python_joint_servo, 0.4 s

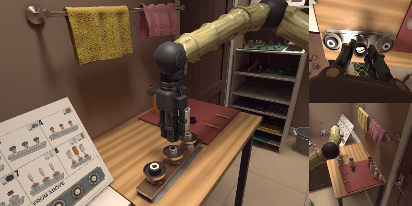R joints 120 19 69 97 -63 -78 -91, 701 75 970, -1 -1 -100, -32 -95 1, 36. Torso joints 500. Camera 444 556 1315, 50 -76 -41, -85 -53 -6
arm.servo_j([2.093, 0.329, 1.212, 1.701, -1.091, -1.365, -1.591])
arm.gripper.move(0.036)
torso.move(0.500)

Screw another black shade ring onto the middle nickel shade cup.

arm.servo_j([2.065, 0.321, 1.200, 1.720, -1.129, -1.327, -1.608])
arm.gripper.move(0.026)
